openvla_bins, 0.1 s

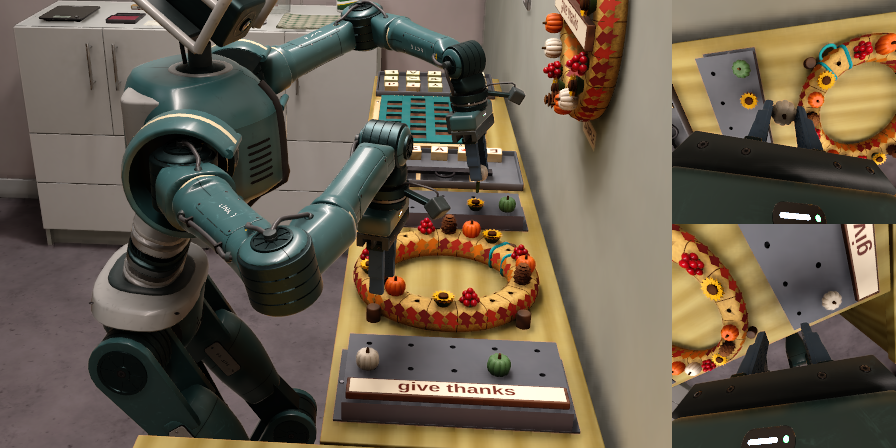R 68 78 1331, 0 90 43, -32 41 -85, 46. L 266 -99 1683, 18 92 34, -42 39 -82, 31. Base. Camera 769, 0 -90 -43

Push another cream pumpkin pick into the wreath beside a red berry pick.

125 135 117 128 128 128 107 134 136 112 128 133 130 0 128 128 128
